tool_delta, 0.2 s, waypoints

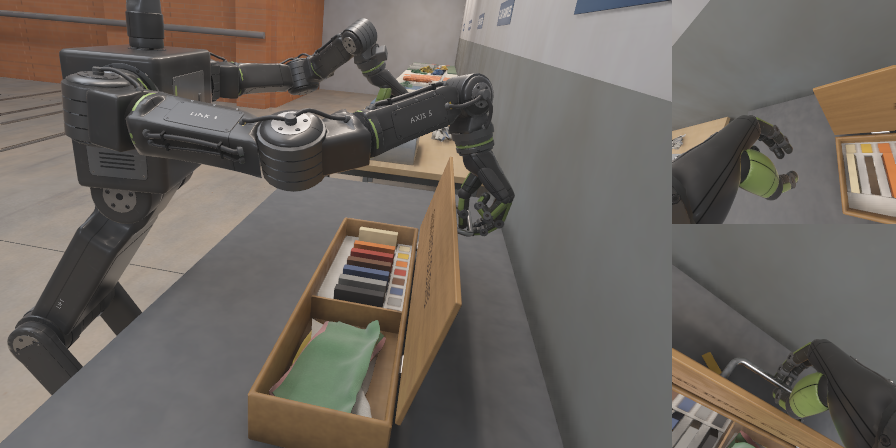R 257 304 745, -28 96 6, 94 28 -21, 4, tips 15 38 123, 23 56 124, 6 57 124, -10 43 55, -22 42 51. L 147 223 1158, -6 100 -2, -95 -7 -30, 24, tips 15 -27 124, 24 -66 125, 6 -67 126, -10 -40 66, -21 -39 60. Base. Camera 1357, 3 39 92, 100 -7 0

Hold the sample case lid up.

R500479496495500500496t501512495i499493498m500495498r500500500l501499500 L500501499500500500501t500500500i500500500m500500500r500500500l500500499 B500500500
